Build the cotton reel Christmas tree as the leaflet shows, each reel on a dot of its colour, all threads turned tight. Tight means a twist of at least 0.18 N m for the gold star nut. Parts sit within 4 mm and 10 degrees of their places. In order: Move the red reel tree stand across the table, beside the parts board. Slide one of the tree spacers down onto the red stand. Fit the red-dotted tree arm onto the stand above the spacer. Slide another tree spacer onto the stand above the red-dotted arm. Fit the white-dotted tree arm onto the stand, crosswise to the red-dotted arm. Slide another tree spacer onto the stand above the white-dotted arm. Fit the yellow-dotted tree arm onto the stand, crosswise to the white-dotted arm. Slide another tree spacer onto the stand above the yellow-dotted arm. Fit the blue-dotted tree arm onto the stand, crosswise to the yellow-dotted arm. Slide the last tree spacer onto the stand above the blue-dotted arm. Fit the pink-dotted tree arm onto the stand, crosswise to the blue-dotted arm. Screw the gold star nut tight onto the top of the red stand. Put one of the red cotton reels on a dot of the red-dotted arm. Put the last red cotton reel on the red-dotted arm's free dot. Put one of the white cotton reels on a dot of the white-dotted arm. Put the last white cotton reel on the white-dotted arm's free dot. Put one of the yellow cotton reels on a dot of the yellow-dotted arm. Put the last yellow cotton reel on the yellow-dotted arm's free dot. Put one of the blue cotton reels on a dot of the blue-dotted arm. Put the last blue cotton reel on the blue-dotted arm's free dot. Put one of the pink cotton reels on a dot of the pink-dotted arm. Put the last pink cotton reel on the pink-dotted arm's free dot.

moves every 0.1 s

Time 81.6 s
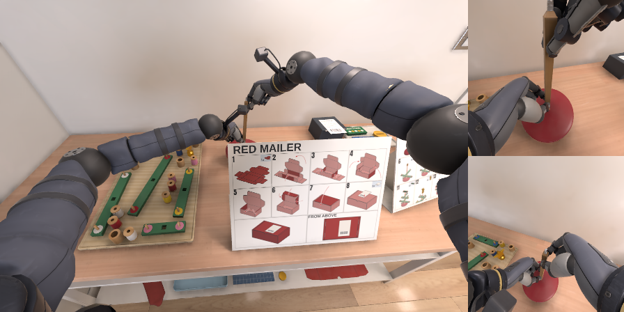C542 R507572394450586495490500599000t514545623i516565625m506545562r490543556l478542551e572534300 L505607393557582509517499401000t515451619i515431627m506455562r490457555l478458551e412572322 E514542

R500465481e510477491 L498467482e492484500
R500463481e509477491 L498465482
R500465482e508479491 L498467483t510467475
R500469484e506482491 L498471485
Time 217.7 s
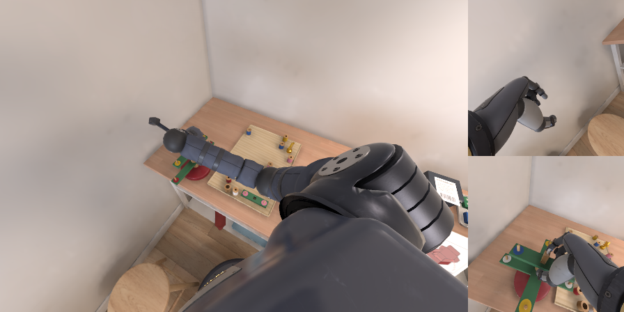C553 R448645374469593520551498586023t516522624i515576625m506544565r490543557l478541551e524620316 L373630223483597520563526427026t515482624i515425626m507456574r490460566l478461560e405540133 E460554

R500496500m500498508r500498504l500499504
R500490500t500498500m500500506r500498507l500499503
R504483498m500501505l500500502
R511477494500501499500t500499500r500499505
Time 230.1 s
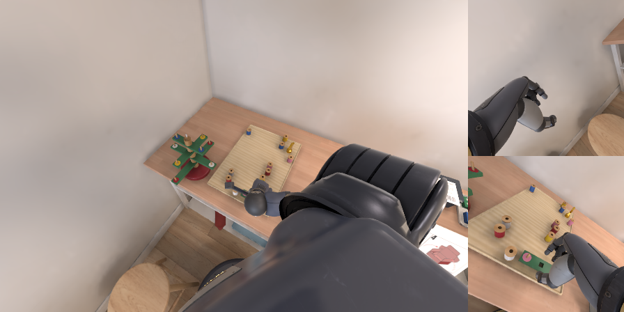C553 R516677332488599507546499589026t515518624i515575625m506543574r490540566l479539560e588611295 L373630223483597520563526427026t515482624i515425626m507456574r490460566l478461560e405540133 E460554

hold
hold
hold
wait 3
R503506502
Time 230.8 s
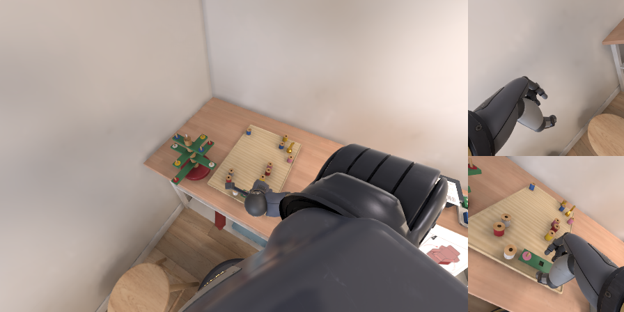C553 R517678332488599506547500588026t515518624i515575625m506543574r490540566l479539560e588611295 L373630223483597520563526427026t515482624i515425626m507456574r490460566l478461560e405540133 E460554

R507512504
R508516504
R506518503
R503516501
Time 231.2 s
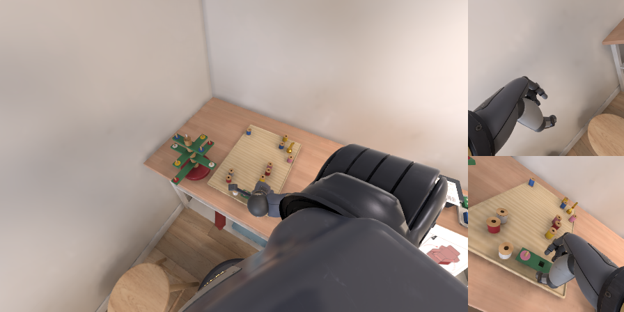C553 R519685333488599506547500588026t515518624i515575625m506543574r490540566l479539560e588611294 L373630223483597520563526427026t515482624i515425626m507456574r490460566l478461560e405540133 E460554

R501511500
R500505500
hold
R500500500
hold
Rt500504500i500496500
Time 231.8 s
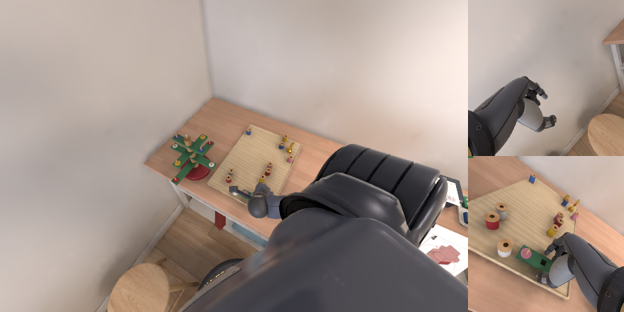C553 R520688333488599506547500588026t515518624i515575625m506543574r490540566l479539560e588612293 L373630223483597520563526427026t515482624i515425626m507456574r490460566l478461560e405540133 E460554

Ri500495500
Rt500504500i500495500
Rt500503500i500495500
Rt500503500i500495500
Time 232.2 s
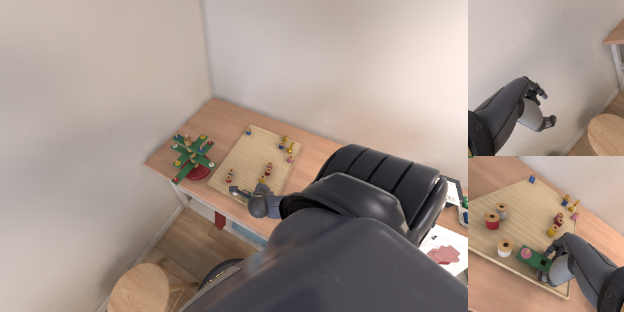C553 R520688333488599506547500588019t515522624i515570625m506543574r490540566l479539560e588612293 L373630223483597520563526427026t515482624i515425626m507456574r490460566l478461560e405540133 E460554

Rt500503500i500495500
Rt500504500i500499500
Rt501508499i501491498m500500499r500500499l500501499
Rt502518495i503481494m500500497r500500497l501500497
Rt502525492i504473490
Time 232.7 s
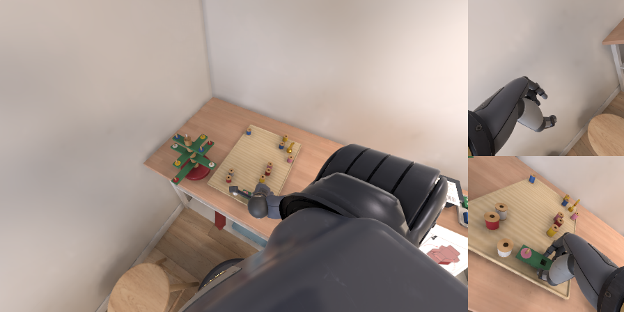C553 R520688333488599506547500588015t515525624i515567625m507544572r490540564l479539558e588612293 L373630223483597520563526427026t515482624i515425626m507456574r490460566l478461560e405540133 E460554

Rm500500497r500500497l501501497
Rt502526491i505473490m500500497r500500497l501501497
R500498500m500500497r500500497
R500490500m500500497r500500497l500500498
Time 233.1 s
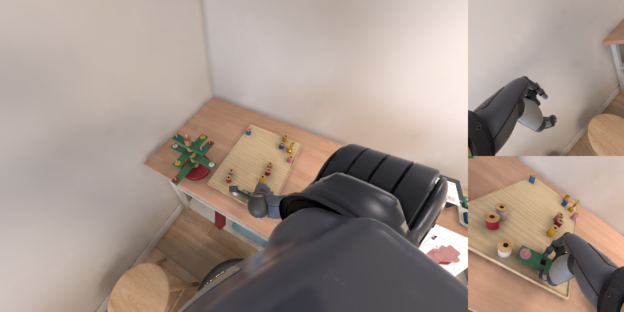C553 R520687333488599506547500588014t514526624i518567625m507544569r490540561l479540555e588612293 L373630223483597520563526427026t515482624i515425626m507456574r490460566l478461560e405540133 E460554

R499480501501499500500e506493507
R497466503501497500500t504525492m500500497r500501497l500500498e509488512
R493454507500494500500e509485516
R486449513499489500500t505525492m500500497r500501498l500501498e506484524
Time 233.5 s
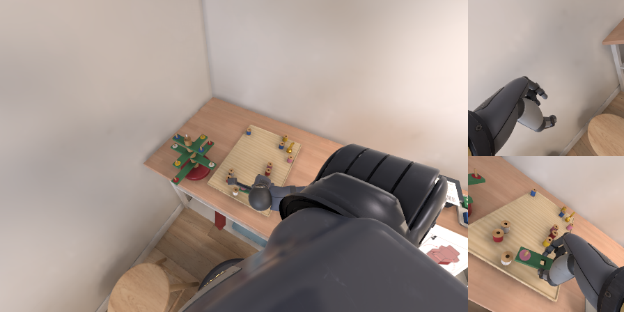C553 R517671336487599506540500591014t514526624i518566625m507544565r490541558l479540553e591607298 L373630223483597520563526427026t515482624i515425626m507456574r490460566l478461560e405540133 E460554

R478450519500484500500e502484531
R471454525500479500500t505526492m500501498r499501498
R466460529500475500500
R464465531500473500500t505526492m500501499r500501499l500501499
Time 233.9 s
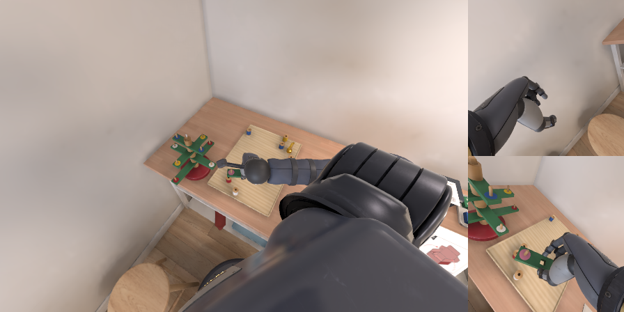C553 R504651346486599501508500600015t515526624i518566625m507545563r490541556l478541552e590600313 L373630223483597520563526427026t515482624i515425626m507456574r490460566l478461560e405540133 E460554

R463467531500472500500
R462466529500472500500t505526491r500502499
R461465528500473501500e483485531
R461462524500474501500e480487529
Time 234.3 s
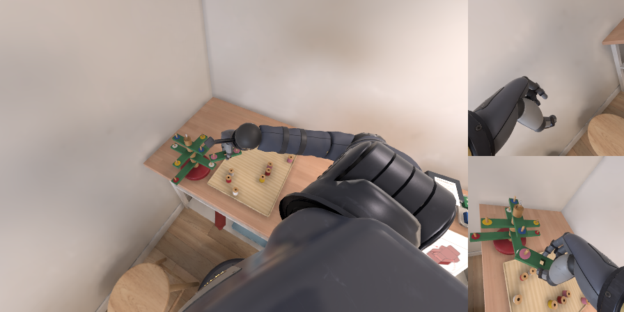C553 R486636359487599496466500594015t516526624i518566625m507545563r490543556l478542551e583594327 L373630223483597520563526427026t515482624i515425626m507456574r490460566l478461560e405540133 E460554

R461459521500476500500e475491527
R459459519500477500500
R457463519500478501500
R455474519500478501500t505526491
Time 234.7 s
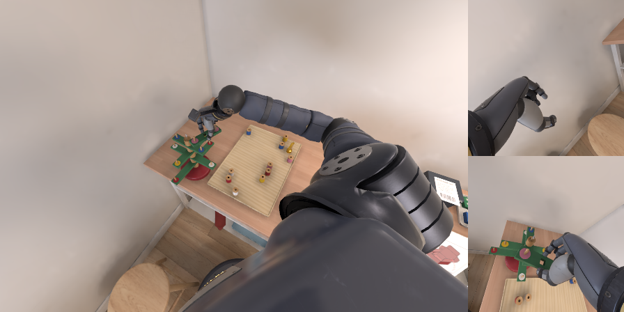C553 R468619367489599491436500577015t516526624i518566625m507545563r490543556l478542551e569591338 L373630223483597520563526427026t515482624i515425626m507456574r490460566l478461560e405540133 E460554

R454486520500479500500
R458501519500480500500
R465513516501481501500
R477520511501486501500
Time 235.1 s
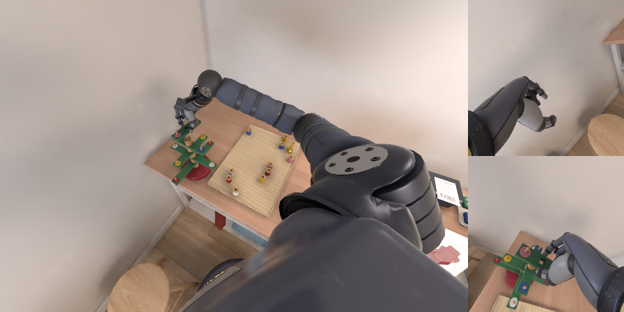C553 R451621374492599489416500554015t518526624i518566625m507545563r490543556l478542551e551592344 L374630223483597520563526427026t515482624i515425626m507456574r490460566l478461560e406540133 E460554

R487520506500491501500
R495513502
R500505501
R501502500501500500500
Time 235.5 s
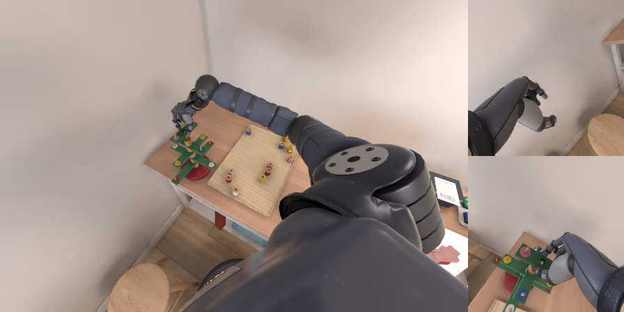C553 R448625375493599488413499549015t518526624i518566625m507545563r490543556l478542551e547594343 L373630223483597520563526427026t515482624i515425626m507456574r490460566l478461560e405540133 E460554

hold
hold
hold
hold
R501501500502500499500
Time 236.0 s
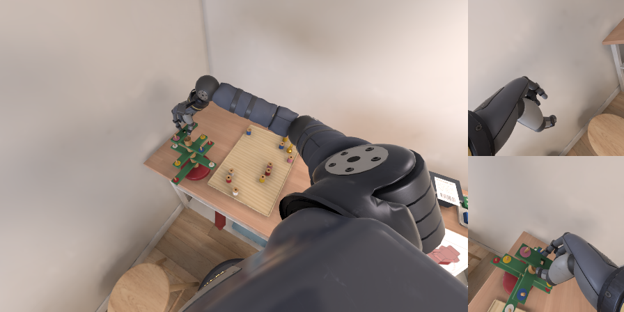C553 R448625375493599489413499549015t518526624i518566625m507545563r490543556l478542551e547594343 L373630223483597520563526427026t515482624i515425626m507456574r490460566l478461560e405540133 E460554

R501502500504500499500
R501505500504499499500
R500508501
R500511501501500500500
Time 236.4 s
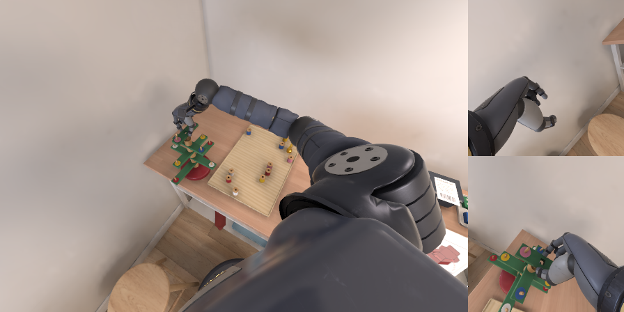C553 R449628376494600493413498548015t518526624i518566625m507545563r490543556l478542551e548595343 L373630223483597520563526427026t515482624i515425626m507456574r490460566l478461560e405540133 E460554

R500512500
R500511499
R500509500500501500500
R500506500500503500500
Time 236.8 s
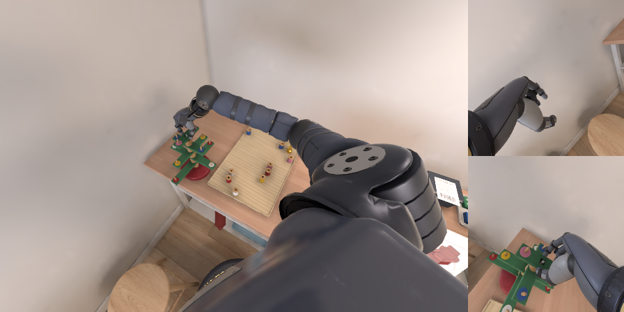C553 R449632376494600494413498549015t518526624i518566625m507545563r490543556l478542551e548596342 L373630223483597520563526427026t515482624i515425626m507456574r490460566l478461560e405540133 E460554

R500503499500505500500
R501503499500505500500
R501503499500504500500
hold
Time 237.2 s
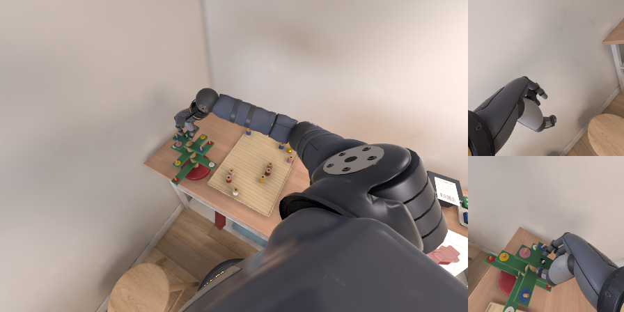C553 R449633376493600495417497555015t518526624i518567626m507545563r490543556l478542551e548597341 L373630223483597520563526427026t515482624i515425626m507456574r490460566l478461560e405540133 E460554

R501501499
hold
hold
R501502499
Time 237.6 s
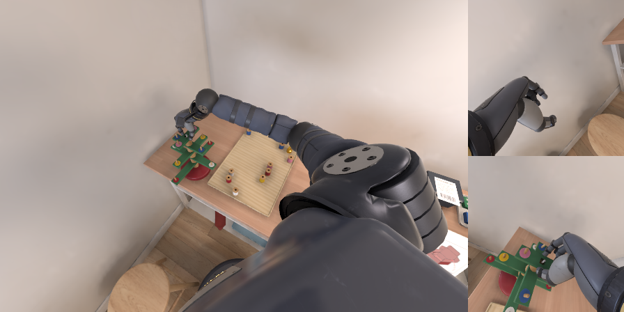C553 R449633376493600495417497555015t518526624i518567626m507545563r490543556l478542551e548598341 L373630223483597520563526427026t515482624i515425626m507456574r490460566l478461560e405540133 E460554

R501504499
R501505499
hold
hold
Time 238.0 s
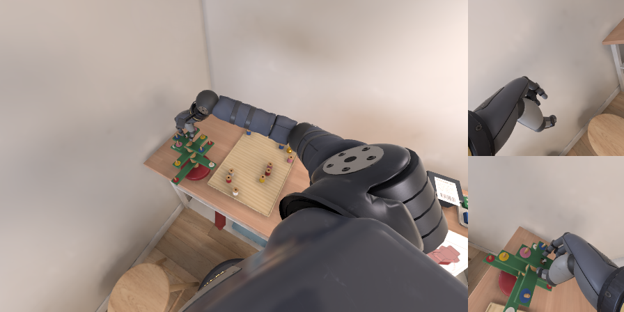C553 R449635376493600495417497555015t517526624i518567626m507545563r490543556l478542551e548598340 L373630223483597520563526427026t515482624i515425626m507456574r490460566l478461560e405540133 E460554

Rt503521493i501476491
Rt501509498i500490497
Rt500499500i501500500
Rt500498500i501502500
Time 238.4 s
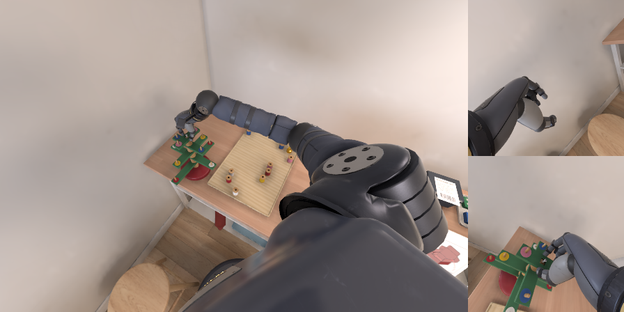C553 R449635376493600495417497555015t517526624i517568626m507545563r490543556l478542551e548598340 L373630223483597520563526427026t515482624i515425626m507456574r490460566l478461560e405540133 E460554

Rt500497500i501502500
R500500500500501500500t501496500i501503500
Rt499494500i499505500m500499504r500498504l500499503
Ri498505500m500499506
